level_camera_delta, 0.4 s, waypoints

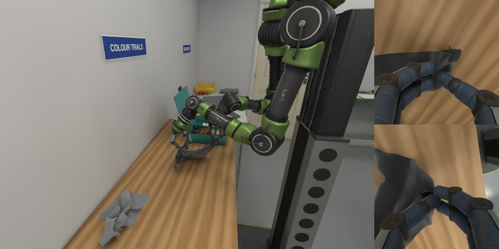R 149 482 938, -1 100 0, 91 1 -41, 0, tips 0 -4 146, 12 5 146, -12 5 147. L -31 484 853, 0 100 0, -99 0 -17, 0, tips 0 8 142, 12 -9 144, -12 -7 144. Base. Camera 1494, 0 38 92, 100 0 0

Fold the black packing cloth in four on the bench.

R459456520501505499501t500523486i500483492m500482491 L484456475499482500500t500487493i500511495m500511495 B500500500
